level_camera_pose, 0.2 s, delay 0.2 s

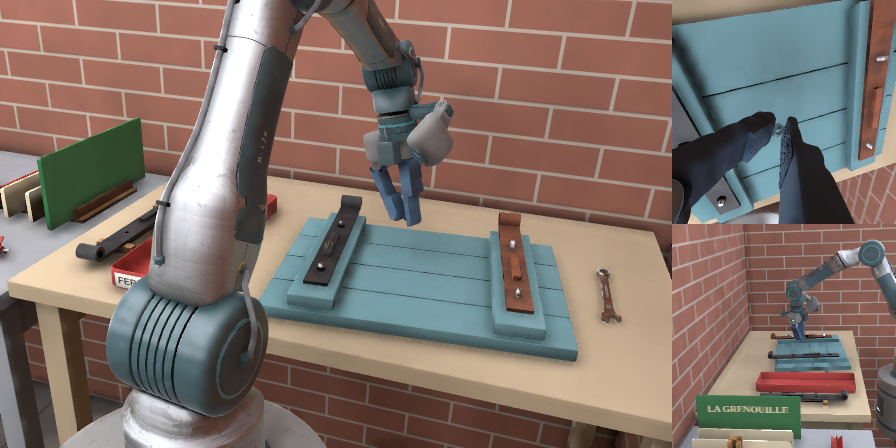R 143 421 982, 20 97 -16, 74 -26 -62, 12. Base. Camera 518, 2 41 91, 100 -4 0
R536605495520597484574474438012 B500500500

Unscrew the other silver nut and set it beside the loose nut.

R511606495528596492592471474008
